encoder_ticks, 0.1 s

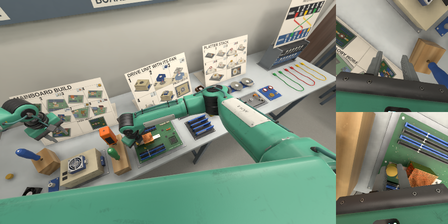R joints 66 1 -103 91 66 -78 -135, 427 124 901, 0 0 -100, 77 -64 0, 23. L joints 78 80 -100 110 -100 71 80, 466 478 1000, -1 1 -100, -75 66 1, 42. Torso joints 799. Base. Camera 127 -6 1580, 58 -8 -81, -13 -99 0
2805,2061,878,3079,2795,1158,508,23,2936,2955,913,3296,910,2856,2961,42,799,0,0,2048

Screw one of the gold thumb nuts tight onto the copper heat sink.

2788,2064,895,3077,2781,1144,630,0,2936,2955,913,3296,910,2857,2961,42,799,0,0,2048
